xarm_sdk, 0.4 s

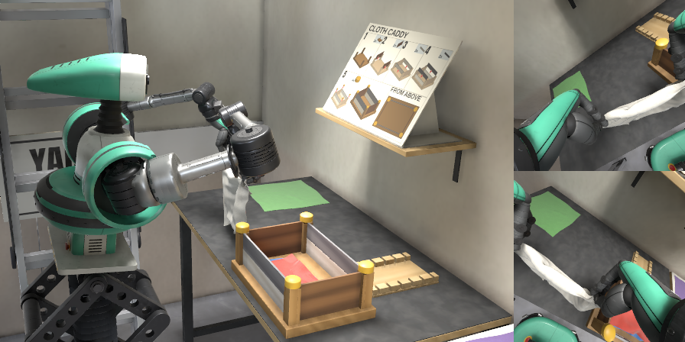R 439 50 1039, -22 12 -97, 97 2 -22, 0, tips 13 40 121, 23 45 124, 4 50 122, -10 43 56, -22 42 51. L 440 235 1040, -23 -11 -97, -97 3 23, 0, tips 12 -47 119, 22 -41 122, 6 -59 122, -10 -43 56, -22 -42 51. Base. Camera -191 -1497 1660, 37 87 -34, 92 -39 2
right.set_servo_cartesian([438.8, 50.1, 1039.0, -167.0, -6.9, 89.5])
right.set_gripper_position(0)
right.move_thumb(13.2, 40.1, 121.1)
right.move_index(23.5, 45.3, 124.0)
right.move_middle(4.4, 49.9, 122.2)
right.move_ring(-10.1, 42.7, 55.8)
right.move_little(-21.9, 42.0, 50.9)
left.set_servo_cartesian([439.7, 235.0, 1039.9, 166.7, -6.8, -89.9])
left.set_gripper_position(0)
left.move_thumb(12.4, -46.6, 118.8)
left.move_index(21.6, -41.4, 122.4)
left.move_middle(6.1, -59.4, 122.1)
left.move_ring(-10.1, -43.4, 55.6)
left.move_little(-21.9, -41.8, 50.6)
base.move(0.0, 0.0, 0.0)

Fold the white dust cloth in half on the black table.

right.set_servo_cartesian([415.7, 50.1, 1030.7, -165.3, -6.6, 89.6])
right.move_thumb(19.2, 67.4, 106.6)
right.move_index(17.0, 29.2, 115.0)
right.move_middle(5.0, 37.9, 115.7)
right.move_ring(-10.1, 42.6, 55.8)
right.move_little(-21.3, 41.2, 51.5)
left.set_servo_cartesian([415.8, 234.6, 1032.3, 165.1, -6.5, -89.7])
left.move_thumb(19.1, -66.5, 108.0)
left.move_index(17.3, -29.1, 115.5)
left.move_middle(5.7, -48.8, 117.3)
left.move_ring(-10.4, -43.0, 55.6)
left.move_little(-21.4, -41.6, 50.7)
base.move(0.0, -0.1, 0.0)
